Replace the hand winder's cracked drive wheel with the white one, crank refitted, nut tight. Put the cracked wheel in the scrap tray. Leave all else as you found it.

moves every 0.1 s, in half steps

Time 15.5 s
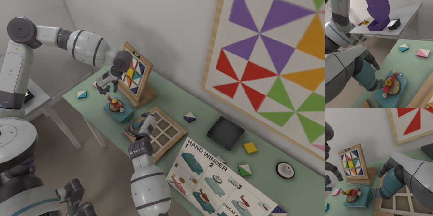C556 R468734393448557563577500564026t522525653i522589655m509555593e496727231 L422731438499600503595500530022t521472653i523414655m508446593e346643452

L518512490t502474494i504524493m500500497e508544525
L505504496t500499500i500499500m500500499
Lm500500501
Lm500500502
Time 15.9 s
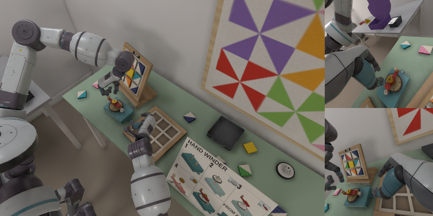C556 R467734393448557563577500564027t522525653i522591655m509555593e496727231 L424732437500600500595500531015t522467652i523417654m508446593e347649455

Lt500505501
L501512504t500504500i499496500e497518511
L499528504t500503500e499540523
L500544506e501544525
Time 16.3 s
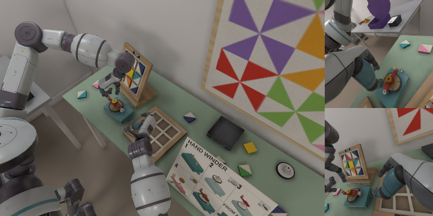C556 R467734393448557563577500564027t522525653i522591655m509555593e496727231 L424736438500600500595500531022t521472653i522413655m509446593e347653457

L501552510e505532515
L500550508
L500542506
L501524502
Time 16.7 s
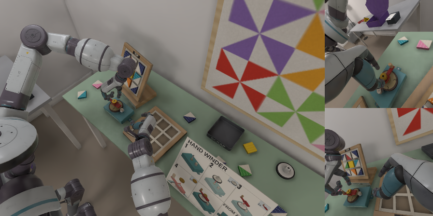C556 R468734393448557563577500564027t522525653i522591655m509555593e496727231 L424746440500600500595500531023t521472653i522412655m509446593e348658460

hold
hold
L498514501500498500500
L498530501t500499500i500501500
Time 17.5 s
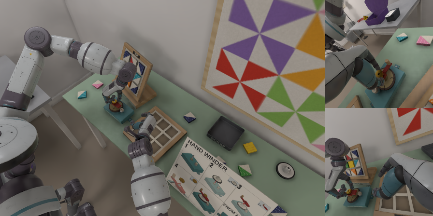C556 R467734393448557563577500564027t522525653i522591655m509555593e496727231 L424753440500600500595500532013t521465653i523418655m509446593e350662461

Lt500498500i500504499m500500499
Lt502479493i504523492m500500497
Lt505460482i508539481m500501496
L500500500499496498500t506451476i509547475m500500496
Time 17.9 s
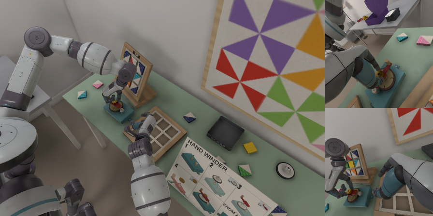C556 R467734393448557563577500564027t522525653i522591655m509555593e496727231 L423754440500600500595500532009t522463652i523421654m509446590e350662461

R500500500 L500500500499480498500t506453476i509546475m500500496
L500498500500462500500t506451476i510548474m500500496
L500498500500450500500m500500496e476512511
L499498498499444498500m500500496e463532522
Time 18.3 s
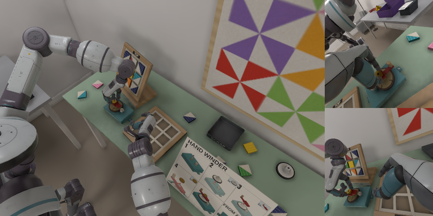C556 R467734393448557563577500564027t522525653i522591655m509555593e496727231 L423754441500600501582500557008t516462652i525421654m509446585e346663462

L499498496497434499500
L501498496498424499500t515452476m500500496
L502498493499416498500
L505498494499410498500t520454478i508545476m500499497
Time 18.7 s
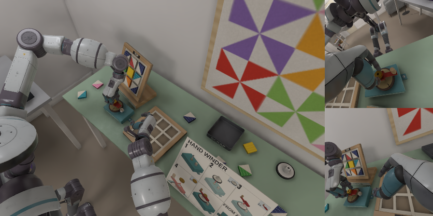C556 R467734393448557563577500564027t522525653i522591655m509555593e496727231 L423754440499600501539500592006t509461651i526423654m509446580e335668466

L505498496499410496500t522459483i506539482m500499498
L508498498499418496500t522465486i504532486m500499498
L506498498499448496500t519470490i503527490m500499498
Lt511476492i503521493
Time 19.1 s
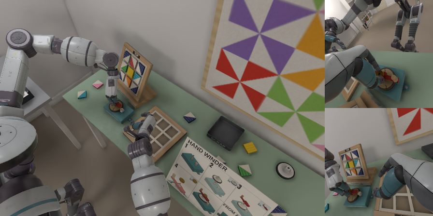C556 R467734393448557563577500564027t522525653i522591655m509555593e496727231 L424753439500600501494499600011t524464653i523421654m509444578e321668467

L500500500t505483495i502514496
Lt502485496i501512497
Lt501488497i501510497
L500500500500506500500t500496499i500504499
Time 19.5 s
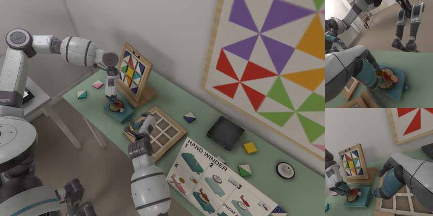C556 R467734393448557563577500564027t522525653i522591655m509555593e496727231 L424753440500600500494500600012t525465653i523420655m509444577e320669467

L500500500500510500500t501500500i500501500
L502496499500510500500i500500499
L500494500500510500500t500501500i500500499
L500494500500520500500i500500499
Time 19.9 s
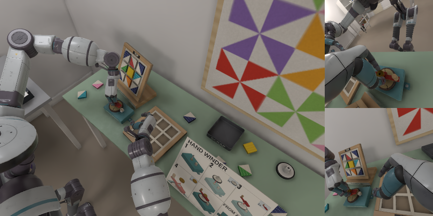C556 R467734393448557563577500564027t522525653i522591655m509555593e496727231 L424753440500600500502500600015t526467653i523418654m509444577e322669467

L500494500500538500500t500502499i500498500
L502496499500570500500t498505500i499495501m500501504
L502498499503598501500t496504500i499495501m500501507
L501500497503612501500t496502500i499497500m500499509
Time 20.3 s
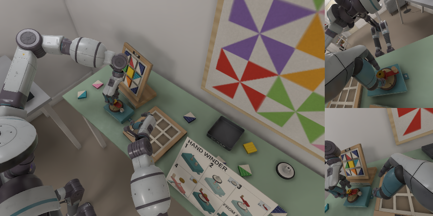C556 R467734393448557563577500564027t522525653i522591655m509555593e496727231 L424752440502600500555499584021t524470653i522414655m509445583e334668467

L501500497503614503500t497500500i500500499m500500507
L499502498503614503500i500501500
L499502498503610503500t499498500i500501500m500501507
L499504498503586501500t499495500i500503500
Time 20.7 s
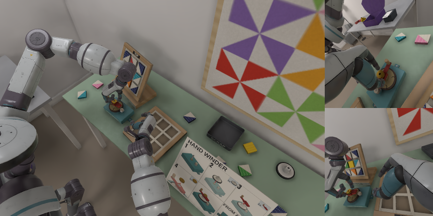C556 R467734393448557563577500564027t522525653i522591655m509555593e496727231 L424752439501600499598500519019t522469653i522414655m509445591e348667463

L500502500503556501500i501505500
L498502501503528501500t500496500
Lt500497500i500504500
Li500503499m500500499
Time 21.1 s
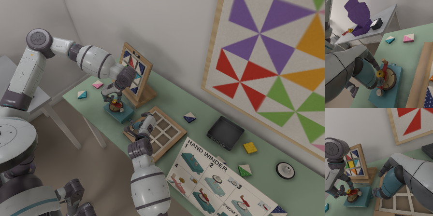C556 R467734393448557563577500564027t522525653i522591655m509555593e496727231 L424752439500600499600500501013t521465653i523418655m509445593e350666462

Lt501491498i501509498m500500496
L502500499502498499500t501485496i502515496
L503500501500484500500t501485496i502516496m500500496
L501500502500464500500t502484495i503517495m500500496
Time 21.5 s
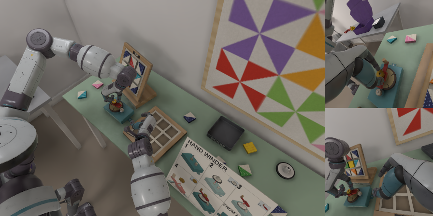C556 R467734393448557563577500564027t522525653i522591655m509555593e496727231 L424752439500600500600500509011t520463653i523419655m509445589e350666462

L501500502500432500500t502484496m500500496
L500500500500404500500m500500496
L501500502497390499500m500500496
L501500502497386499500
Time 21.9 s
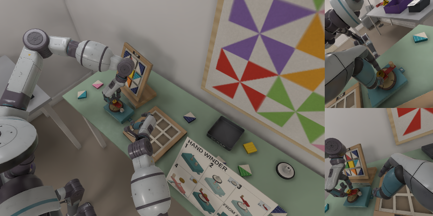C556 R468734393448557563577500564027t522525653i522591655m509555593e496727231 L424753439500600501571499570010t520463653i524420654m509445583e344667464

L499500503497386499500t504484496m500500496
L499500503497386499500
L498500501497386497500m500499497
L498500501497386497500e382502503
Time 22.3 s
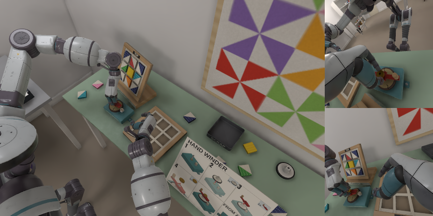C556 R468734393448557563577500564027t522525653i522591655m509555593e496727231 L424753440499600501497499600011t520464653i524420654m509444580e325669467

L498500501497386497500
L498498501499388496500
L498498501499398496500
L497500499499406496500e423464474
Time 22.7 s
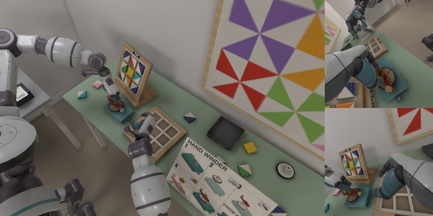C556 R467734393448557563577500564027t522525653i522591655m509555593e496727231 L424753440498600501428498569011t520464653i524420654m509444579e303666465

L499500498499418496500
L499500496499430496500e474422458
L499500496501440496500t505483495m500500499
L499500498501442497500e526384435
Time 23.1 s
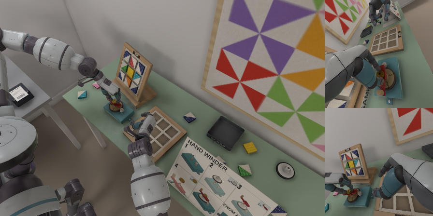C556 R467734393448557563577500564027t522525653i522591655m509555593e496727231 L424752440500600500403500526011t519464653i524420654m509444579e298650457

L501500497501450497500e542386433
L501500497501464497500
L499500498500476500500t506482495i501514496e542426447
L499500498500482500500e544438451
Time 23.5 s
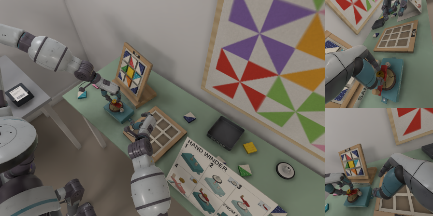C556 R467734393448557563577500564027t522525653i522591655m509555593e496727231 L424752440500600500400500501011t520464653i523421654m509444578e306631444

L502502499502482499500e551436447
L502500499502480499500e557436441
L499500496500482500500e549448447
L499502496500482500500
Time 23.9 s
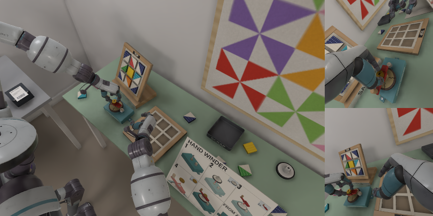C556 R467734393448557563577500564027t522525653i522591655m509555593e496727231 L423752440500600500401500488011t521464653i523420654m509444578e315620435

L499502498500482500500e505494494
L500500500500482500500
L502500499500482500500
L502502499500480500500
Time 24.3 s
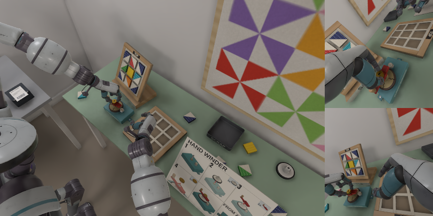C556 R467734393448557563577500564027t522525653i522591655m509555593e496727231 L423752440500600500403500475011t521464653i523420654m509444578e313622436

L499502498500470500500
L501500497500448500500
L501500497501426497500
L502500499501412497500e552502507
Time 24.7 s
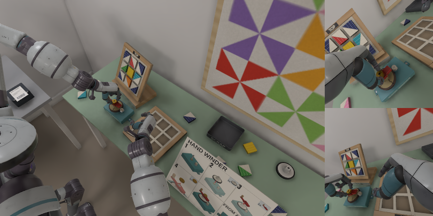C556 R467734393448557563577500564027t522525653i522591655m509555593e496727231 L423752440500600499422500438011t522463653i523420654m509444578e310630444

L501500497502404499500e587484492
L503500497503398501500e595514515
L504502499503392501500e592558547
L502504499501388502500t503485496i502516496e592586562
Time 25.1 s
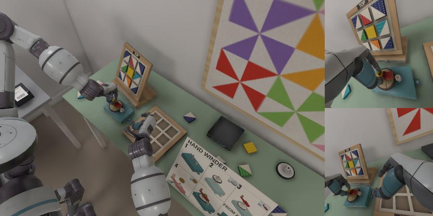C556 R467734393448557563577500564027t522525653i522591655m509555593e496727231 L423752440501600500486500401010t522462652i523420654m509444578e326634448

L500504500501390502500e596580546
L502504499501402502500t502491498i501509498e583568533
L501504497501428504500t500498500i500501500e559560528
L499504498501456504500t500500499i500499500
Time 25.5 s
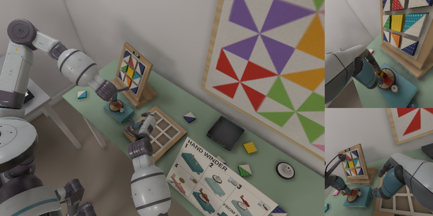C556 R468734393448557563577500564027t522525653i522591655m509555593e496727231 L424752439501600500546500411011t522463653i523418655m509444578e341648456

L500504500499480503500t500501500e520516504
L499502498501500502500i500500499
L498500501501520502500t501501500i500499499
L500498500500544500500t501503500i500497500
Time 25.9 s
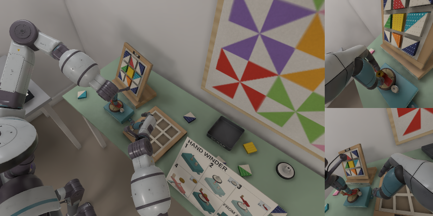C556 R468734393448557563577500564027t522525653i522591655m509555593e496727231 L424752440500600500541500409014t522465653i523417654m509444578e342650457

L498498501500576500500e428512518
L498498501500602500500t500502500
L496496501500612500500m500501504
L498496501499610498500t499502501m500501507
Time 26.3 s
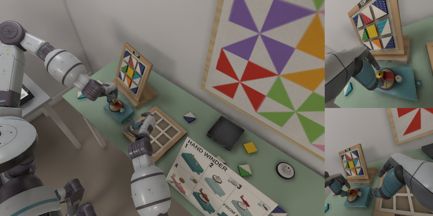C556 R467734393448557563577500564027t522525653i522591655m509555593e496727231 L423752440498600500471500404017t522467652i523415655m509445580e324654461

L498498501499606496500m500500507e357574525
L501500502499600496500m500500508
L499500503499590496500t500501500m500500507
L501500502499580496500m500500503
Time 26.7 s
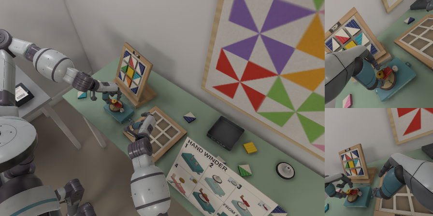C556 R467734393448557563577500564027t522525653i522591655m509555593e496727231 L423752440499600501416499445019t521469653i523415655m509445590e299666465

L501498502497576497500m500500503
L500500500497570499500e450540501
L501500502497566499500
L501500502497564499500m500500501
